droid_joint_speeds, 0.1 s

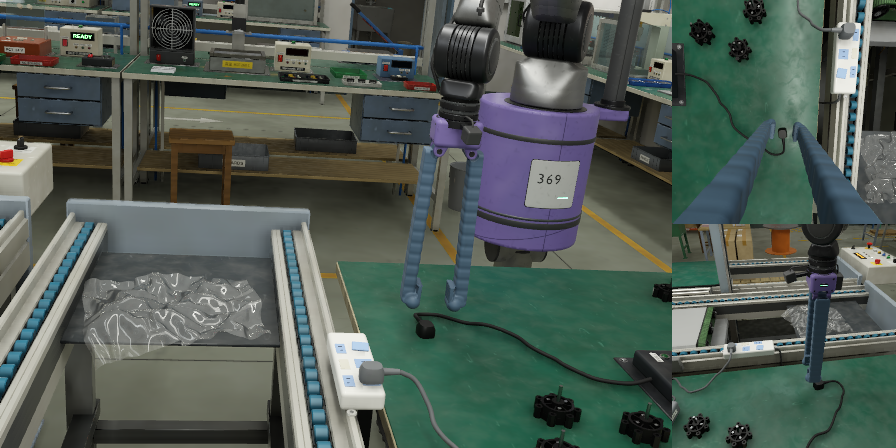R joints 38 49 101 0 30 -28, 598 -439 93, 0 -1 -100, -16 -99 1, 46. Torso joints 251. Camera 1755 -884 613, -93 21 -32, 19 98 8

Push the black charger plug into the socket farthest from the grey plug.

[0.06, 0.01, 0.20, 0.00, -0.20, -0.58, 0.67, 0.000]
